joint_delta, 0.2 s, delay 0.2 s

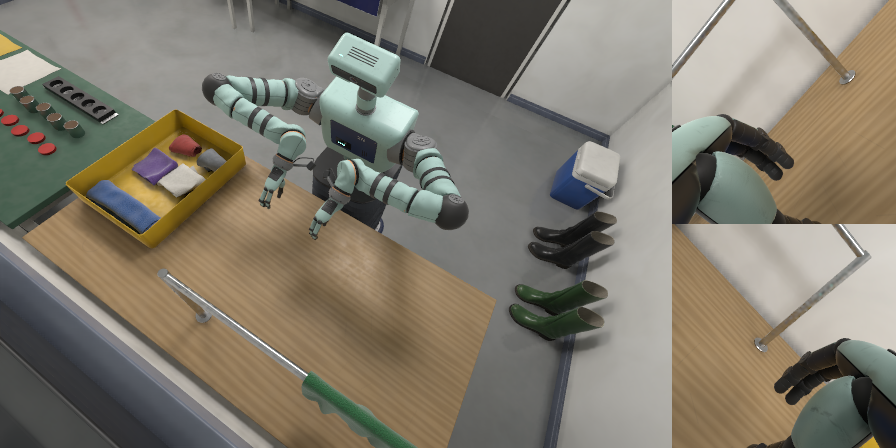R joints 112 61 -80 134 93 -107 135, 474 -90 1003, 18 0 -98, 98 -3 18, 45, tips 12 11 104, 18 68 105, 3 68 105. L joints 110 62 -79 133 90 -103 130, 478 90 1003, 17 -1 -98, -98 3 -17, 46, tips 13 -10 105, 18 -69 105, 3 -69 105. Torso joints 176. Base. Camera 907 320 1832, -49 -20 -85, -52 85 10

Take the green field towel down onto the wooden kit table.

R499501500500499501499500t501501500i500500500m500500500 L500499500499500500500501t500500500i500500500m500500500 B499627497
